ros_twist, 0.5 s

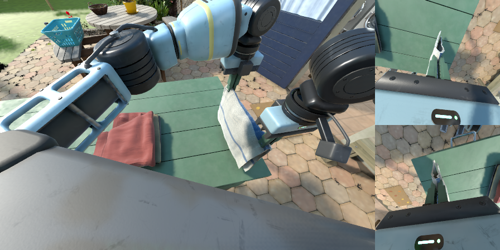R 366 -148 1041, 0 1 -100, -41 91 1, 4. L 572 -48 1040, 0 0 -100, 42 -91 0, 5. Base. Head 14 55. Camera 166 17 1339, 56 14 -82, 24 -97 0

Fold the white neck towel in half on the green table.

right_twist: {linear: {x: 0.000, y: 0.000, z: 0.000}, angular: {x: 0.00, y: 0.00, z: 0.00}}
right_gripper: {position: 0.000}
left_twist: {linear: {x: 0.000, y: 0.000, z: 0.000}, angular: {x: 0.00, y: 0.00, z: 0.00}}
left_gripper: {position: 0.000}
cmd_vel: {linear: {x: 0.000, y: 0.000}, angular: {z: 0.000}}
head: {pan: 0.00, tilt: 0.00}
